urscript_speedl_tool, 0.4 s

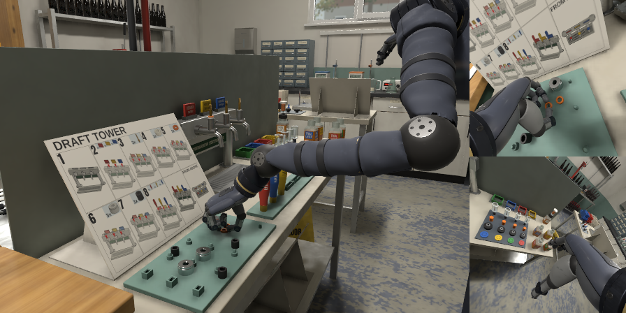R 632 7 1471, 0 100 0, -65 0 76, 96, tips 15 -12 123, 21 106 124, 4 106 125, -13 107 122, -28 104 102. L -29 405 787, 1 100 6, 99 0 -15, 4, tips 18 -32 107, 19 -59 108, 6 -44 67, -10 -40 59, -21 -40 54. Base. Camera 1233, 0 26 97, 100 0 0

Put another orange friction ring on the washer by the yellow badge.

speedl(in_tool([0.000, 0.000, 0.000, 0.00, 0.00, 0.00]), a=5) # right
rq_move(0) # right
set_thumb([0.000, 0.000, 0.000]) # right
set_index([0.000, 0.000, 0.000]) # right
set_middle([0.000, 0.000, 0.000]) # right
set_ring([0.000, 0.000, 0.000]) # right
set_little([0.000, 0.000, 0.000]) # right
speedl(in_tool([0.013, -0.002, -0.057, 0.00, 0.00, 0.00]), a=5) # left
rq_move(255) # left
set_thumb([0.000, 0.000, 0.000]) # left
set_index([0.000, 0.000, 0.000]) # left
set_middle([0.000, -0.003, -0.006]) # left
set_ring([0.000, -0.002, -0.003]) # left
set_little([-0.001, -0.002, -0.003]) # left
set_base([0.000, 0.000, 0.000])
